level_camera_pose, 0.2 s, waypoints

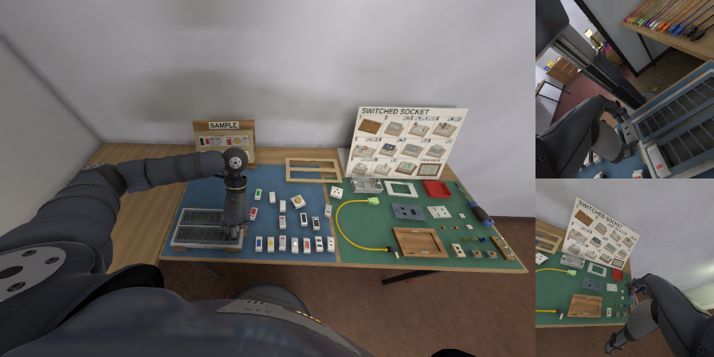R 528 305 122, 0 100 0, 46 0 89, 96, tips 15 -12 123, 21 106 124, 4 106 125, -13 107 122, -28 104 102. L -107 556 230, 0 100 1, 3 -1 100, 41, tips 15 -19 124, 24 -74 126, 6 -74 125, -10 -42 58, -21 -41 53. Base. Camera 656, 0 80 60, 100 0 0
R632576280500600500546500589096t500500500i500500500m500500500r500500500l500500500 L473639308500600501503499600041t500500500i500500500m500500500r500500500l500500500 B500500500

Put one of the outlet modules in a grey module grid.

L462641305500600500503500600026t500493499i500504500m500503499r500501500l500501501
